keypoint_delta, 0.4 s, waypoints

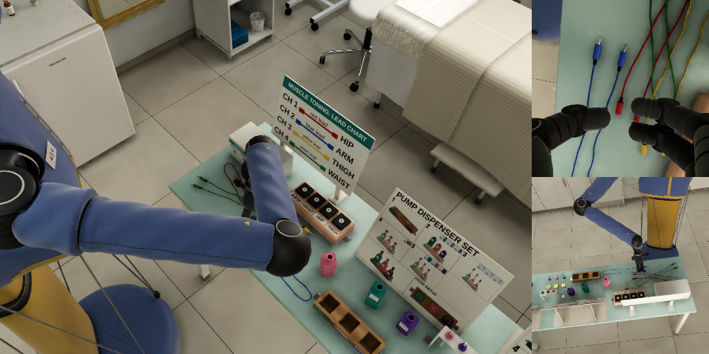R -23 1410 887, 4 100 1, 63 -4 78, 21, tips 0 -22 159, 15 21 160, -15 21 160. Base. Camera 2337, 0 80 60, 100 0 0

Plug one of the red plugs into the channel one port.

R497556502501500498501499498t500500499i500500500m500500500 B500500500
